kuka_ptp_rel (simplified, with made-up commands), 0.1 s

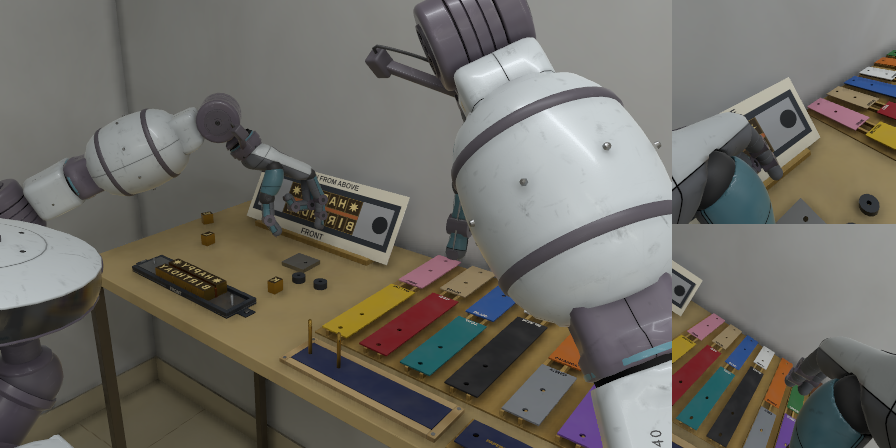R joints 162 62 -61 109 -89 110 -133, 651 -320 287, 0 0 -100, 100 0 0, 119, tips 21 -14 152, 30 130 154, 6 130 155. L joints 142 52 -71 95 96 -73 29, 864 183 84, -12 -29 -95, -93 37 1, 45, tips 22 -15 150, 21 -105 154, 8 -54 93. Torso joints 79. Base. Camera 24 -616 562, 71 59 -38, 64 -77 1

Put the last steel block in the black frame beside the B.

L: PTP_REL {A1 -0.18, A2 0.93, A3 -0.46, A4 2.38, A5 -3.72, A6 0.28, A7 8.71}
L: GRIP(34.1)
L: SET_thumb({thumb_x 0.5, thumb_y -0.7, thumb_z -1.0})
L: SET_index({index_x 0.5, index_y 1.5, index_z -1.7})
